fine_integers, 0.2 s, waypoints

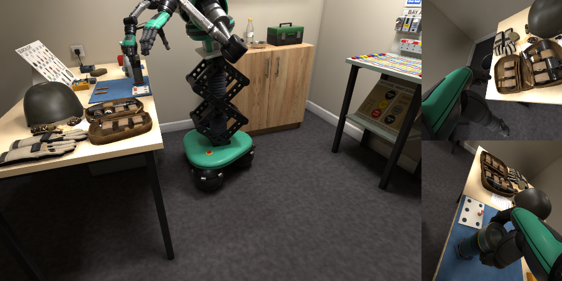R 459 -6 907, 0 0 -100, 28 96 0, 53, tips 14 12 124, 24 79 126, 6 80 125, -10 42 56, -22 42 51. L 347 478 1032, 0 1 -100, -85 -53 -1, 96, tips 15 12 123, 21 -106 124, 4 -106 125, -12 -107 122, -28 -104 102. Base. Camera 388 1541 1207, -19 -84 -51, -97 25 -5
45893,-629,90684,4365,31094,36,5264,1442,1201,12438,2368,7940,12561,579,7990,12547,-1041,4206,5648,-2186,4189,5143,34659,47787,103196,-27380,15196,43,9600,1511,1202,12308,2108,-10567,12423,402,-10621,12530,-1249,-10690,12154,-2810,-10438,10221,0,0,0

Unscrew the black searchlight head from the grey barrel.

45901,-611,90706,-1476,31360,19,3798,1442,3015,12225,2277,7085,12466,584,7116,12386,-1016,4184,5640,-2113,4104,5215,34604,47801,103169,-27383,15196,45,9600,1511,1202,12308,2108,-10567,12423,402,-10621,12530,-1249,-10690,12154,-2810,-10438,10221,14,-2,0
